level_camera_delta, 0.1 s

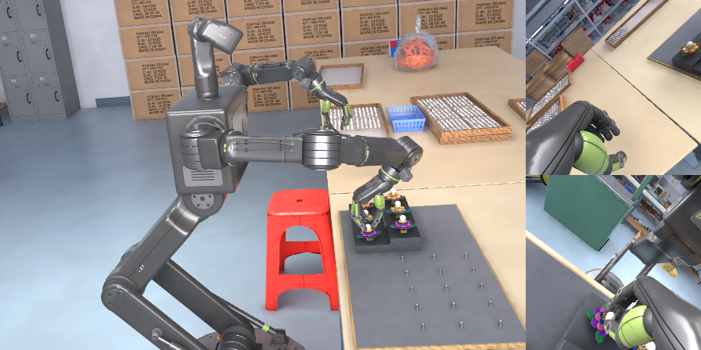R 220 743 1528, 0 100 -1, -100 0 5, 6, tips 14 38 123, 22 60 126, 4 58 125, -13 54 122, -28 56 109. L 195 613 2050, -1 100 0, -98 -1 19, 25, tips 15 -27 125, 21 -66 125, 4 -67 125, -13 -67 122, -28 -69 109. Base. Camera 815, -3 35 94, 100 9 0

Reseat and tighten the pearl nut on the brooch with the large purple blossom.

R499500498500552500494t503514495i499486495m500495498r500500500l500500500 L500500499500500500501t500500500i500500500m500500500r500500500l500500500 B500500500
